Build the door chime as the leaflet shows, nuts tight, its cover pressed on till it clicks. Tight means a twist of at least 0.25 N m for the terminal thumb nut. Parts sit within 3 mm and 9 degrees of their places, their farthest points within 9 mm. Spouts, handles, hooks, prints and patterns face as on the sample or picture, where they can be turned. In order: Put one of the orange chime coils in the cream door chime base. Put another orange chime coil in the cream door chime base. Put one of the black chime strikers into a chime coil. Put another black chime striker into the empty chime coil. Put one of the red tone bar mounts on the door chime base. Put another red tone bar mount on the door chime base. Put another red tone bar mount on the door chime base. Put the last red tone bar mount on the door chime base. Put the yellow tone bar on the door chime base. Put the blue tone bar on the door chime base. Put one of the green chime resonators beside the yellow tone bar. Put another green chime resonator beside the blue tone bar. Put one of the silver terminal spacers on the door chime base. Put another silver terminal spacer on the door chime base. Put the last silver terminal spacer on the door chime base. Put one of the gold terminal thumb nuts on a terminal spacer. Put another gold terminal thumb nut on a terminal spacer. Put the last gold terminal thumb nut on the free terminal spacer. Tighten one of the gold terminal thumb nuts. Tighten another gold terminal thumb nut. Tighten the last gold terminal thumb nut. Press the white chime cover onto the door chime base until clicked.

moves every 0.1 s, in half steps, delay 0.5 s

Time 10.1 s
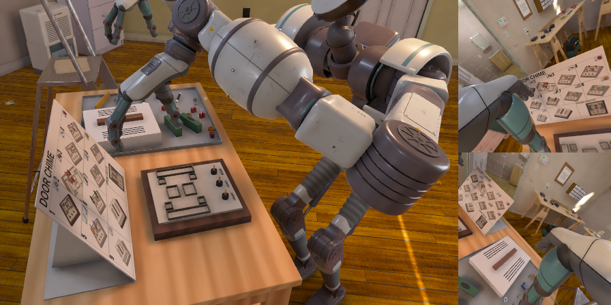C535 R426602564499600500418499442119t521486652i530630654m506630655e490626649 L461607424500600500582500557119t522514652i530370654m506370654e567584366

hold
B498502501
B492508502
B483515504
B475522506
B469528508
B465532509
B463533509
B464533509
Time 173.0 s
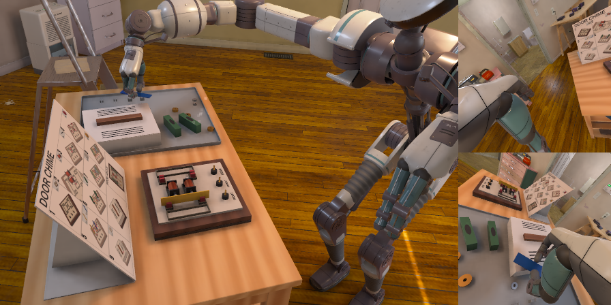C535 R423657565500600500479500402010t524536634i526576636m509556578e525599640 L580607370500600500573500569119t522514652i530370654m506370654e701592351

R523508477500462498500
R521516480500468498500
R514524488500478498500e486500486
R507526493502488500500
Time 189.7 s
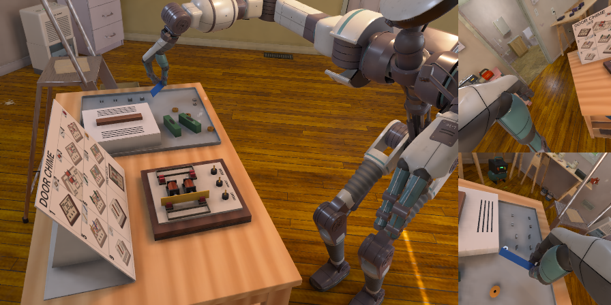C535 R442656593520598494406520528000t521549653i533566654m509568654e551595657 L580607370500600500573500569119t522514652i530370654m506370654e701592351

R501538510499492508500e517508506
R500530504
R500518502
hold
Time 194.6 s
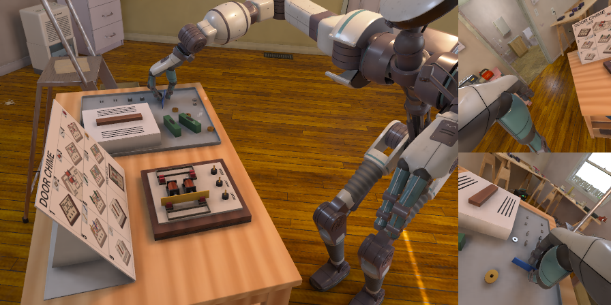C535 R443670593499600500400499497012t521541653i534574654m509574654e561594662 L580607370500600500573500569119t522514652i530370654m506370654e701592351

Rt500502499i500499500m500500499
Rt501508497i499498498m499498498
Rt501513495i498496497m499496497
R500500500t502514495i498494497m499494497
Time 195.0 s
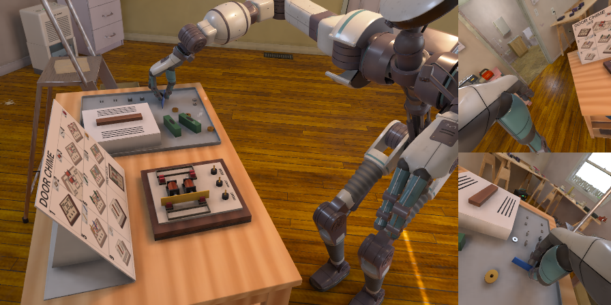C535 R443670593499600500400499497002t521547653i534569655m509569654e561594662 L580607370500600500573500569119t522514652i530370654m506370654e701592351

hold
R500494500i499493498e504508502
R500480498500498500500
R503470488500494500500t501512496
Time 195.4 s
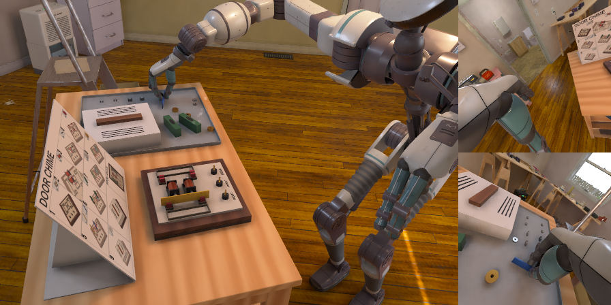C535 R443670593499600500400499497000t521548653i534568654m509568654e561594662 L580607370500600500573500569119t522514652i530370654m506370654e701592351

R508466471500488500500
R510466449500480500500
R515470427500472500500
R517474413500466500500e479506493
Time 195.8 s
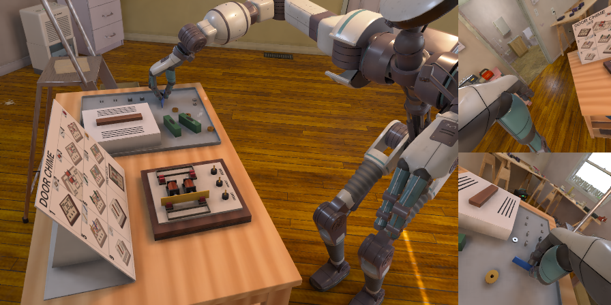C535 R443669593499600500400499497000t521550653i533568654m509568654e561594662 L580606370500600500573500569119t522514652i530370654m506370654e701592351

R519478408500462500500e471508488
R517482407498462500500e469508488
R520486406498462500500e465508486
R520486406498462500500
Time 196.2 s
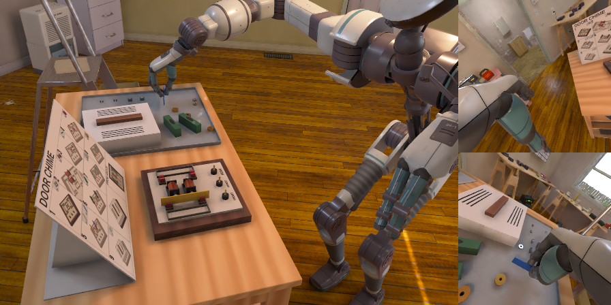C535 R444662585499600500401499486000t521549653i534567654m509568654e561594662 L580607370500600500573500569119t522514652i530370654m506370654e701592351

R519490408498464500500
R517490407498464500500
R519492408498462500500
R520492406498462500500
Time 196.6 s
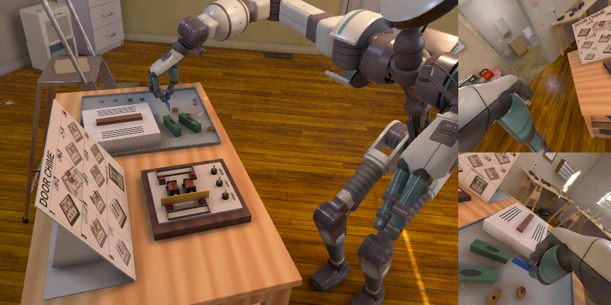C535 R448658566498600500408499460000t521549653i534567654m509568654e555595659 L580606370500600500573500569119t522514652i530370654m506370654e701592351

R519492408498462500500
R519494408498462500500
R519494408498464500500
R519494408498464500500
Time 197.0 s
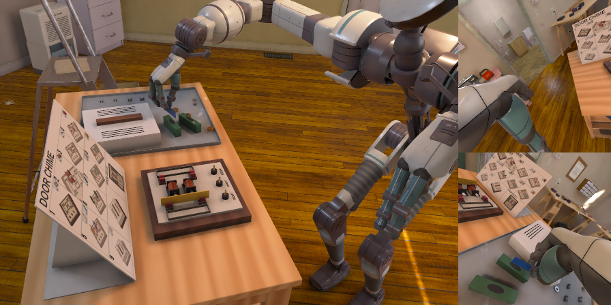C535 R452656546498600499423498437000t521549653i534567654m509568654e546596654 L580606370500600500573500569119t522514652i530370654m506370654e701592351

R519494408498462500500
R517494407500462500500
R517496407500464500500
R520496406498464500500e437506436
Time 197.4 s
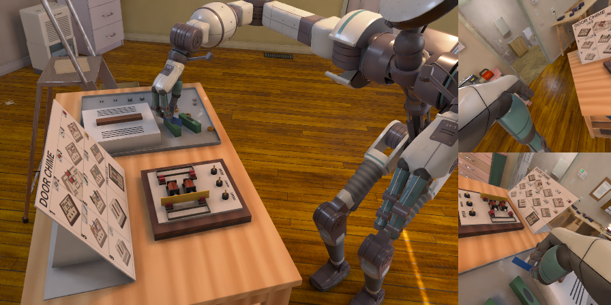C535 R457654526498600498443498418000t521549653i534567654m509568654e534598647 L580607370500600500573500569119t522514652i530370654m506370654e701592351

R519496408498462500500e440504430
R517494407498462500500e441502426
R519498408498464500500
R520496406498464500500
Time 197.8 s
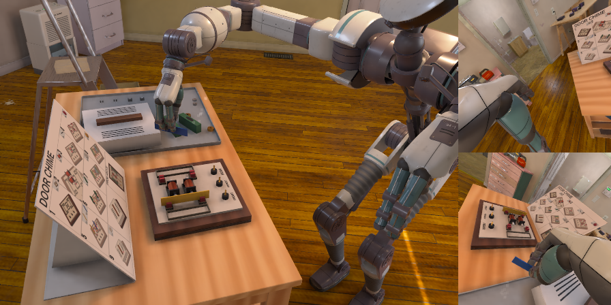C535 R460653507499600498467498406000t521549653i534567654m509568654e521600636 L580606370500600500573500569119t522514652i530370654m506370654e701592351

R519498408498464500500
R517498413498466500500
R515498425500470500500
R511500443500476500500e471500438
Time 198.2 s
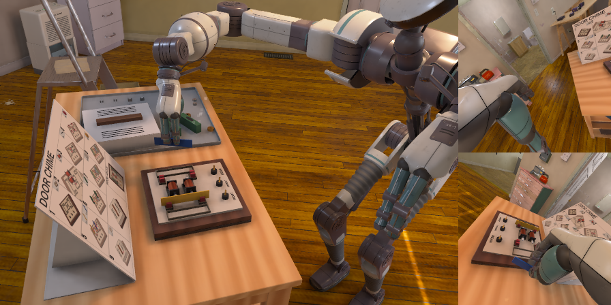C535 R465653487500600497494497400000t521549653i534567654m509568654e508602621 L580607370500600500573500569119t522514652i530370654m506370654e701592351

R506512468498486500500
R503518488
R500514498500500500500
hold
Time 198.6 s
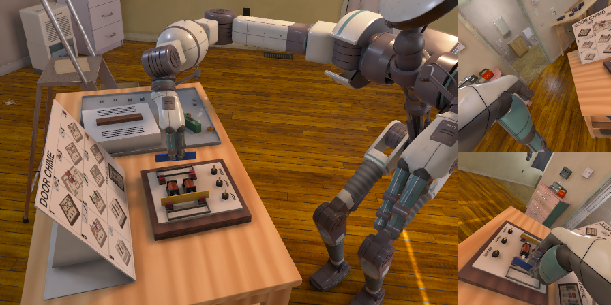C535 R469652468500600496520496402000t521549653i534567654m509568654e497604604 L580607370500600500573500569119t522514652i530370654m506370654e701592351

R500498500
hold
hold
R500512502500502500500
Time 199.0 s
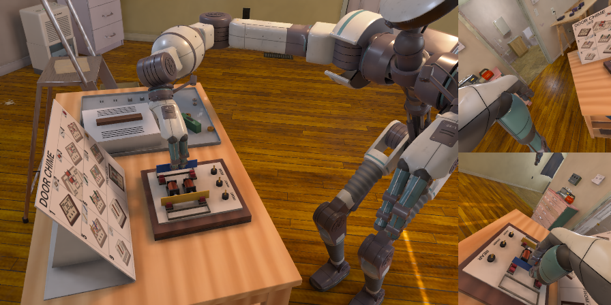C535 R470655462501600496529496404000t521549653i534567654m509568654e493605595 L580607370500600500573500569119t522514652i530370654m506370654e701592351

R500522502500504500500
R500526502
R500522502
R500518502
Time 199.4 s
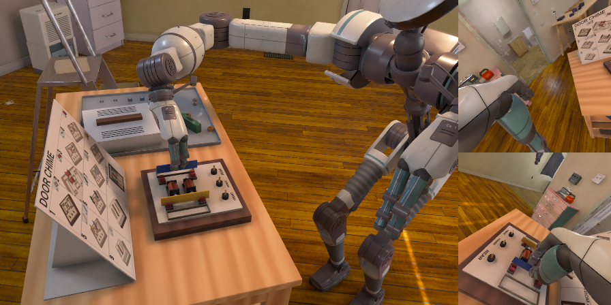C535 R470655462501600496528496404000t521549653i534567654m509568654e493605595 L580607370500600500573500569119t522514652i530370654m506370654e701592351

R500514500
R500508500
hold
hold
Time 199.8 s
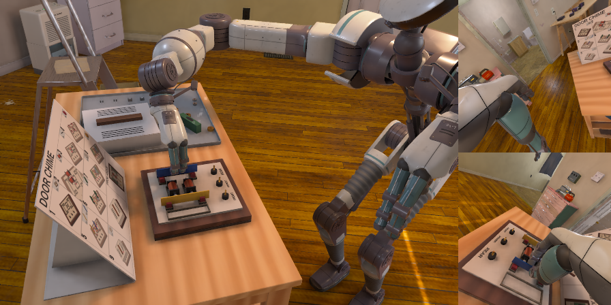C535 R470659462501600496527496404000t521549653i534568654m509568654e493606595 L580607370500600500573500569119t522514652i530370654m506370654e701592351

Rt501506498i499497499m500497499
Rt501500500i500500501m500499500
Rt500499500i500501500m500501500
hold
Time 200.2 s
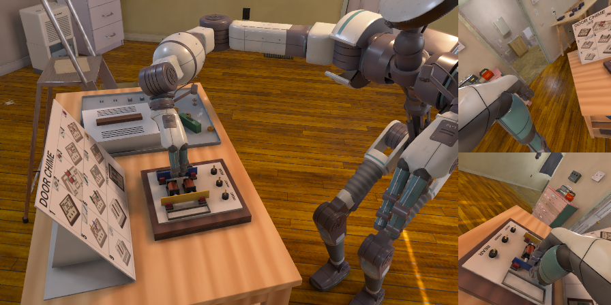C535 R470661462501600496527496404000t521549653i534567654m509568654e493607595 L580607370500600500573500569119t522514652i530370654m506370654e701592351

Rt500500499i500501499m500501499
Rt500499500i500502500m500501500
Rt500497500i500504500m500503500
Ri500503500m500503500
Rm500502500
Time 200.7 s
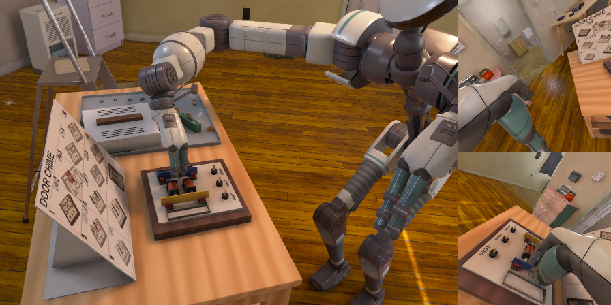C535 R470661462501600496527496404001t521548653i534568655m509569654e493607595 L580607370500600500573500569119t522514652i530370654m506370654e701592351

Rt500498500
hold
hold
R500492500
R500482500
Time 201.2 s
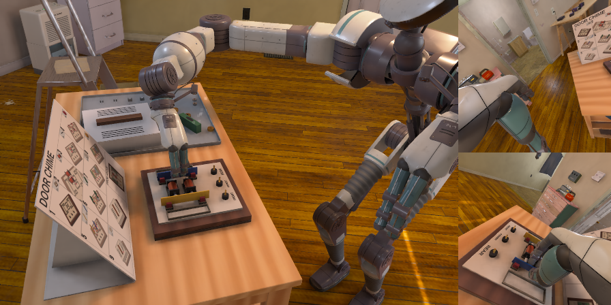C535 R470661462501600496527496404006t521545653i534572654m509572654e493607596 L580607370500600500573500569119t522514652i530370654m506370654e701592351

R500476500
R500476500
R500484500
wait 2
Ri500501500
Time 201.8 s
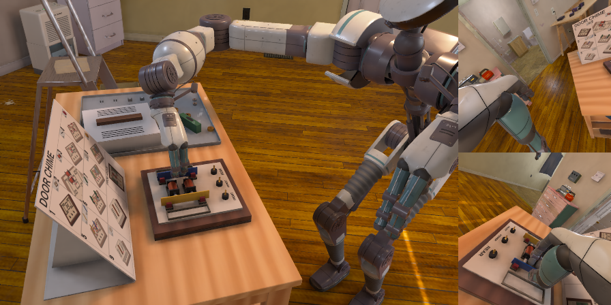C535 R470660462501600496527496404009t521543653i534572654m509573654e493607596 L580607370500600500573500569119t522514652i530370654m506370654e701592351

Rt500494502i500509503m500496497
Rt500477504i499527505m498484483
Rt500457502i492544501m498479460
Rt501451497i492545496m500486448
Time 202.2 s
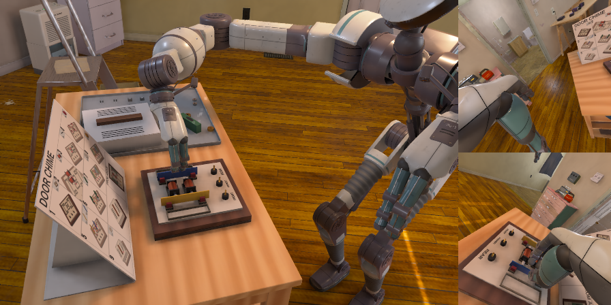C535 R470656462501600496527496404009t521543653i534572654m509573654e493606596 L580607370500600500573500569119t522514652i530370654m506370654e701592351

Rt501464495i494531494m501498458
Ri494515496m501503478
Ri495505498
hold
R500498504t500502501i499497501
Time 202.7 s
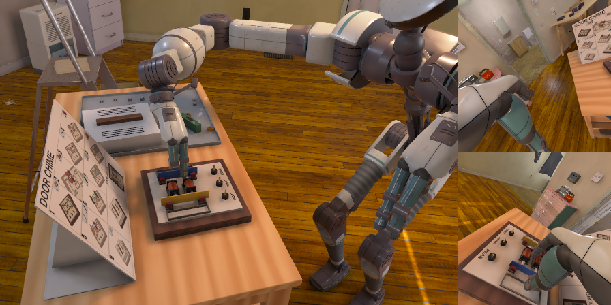C535 R470656462501600496527496404046t521514657i530607659m507553625e493606596 L580607370500600500573500569119t522514652i530370654m506370654e701592351

R496492520500498500500
R491486539500496500500i500498501e511488526
R486486565500494500500
R482488584502490500500
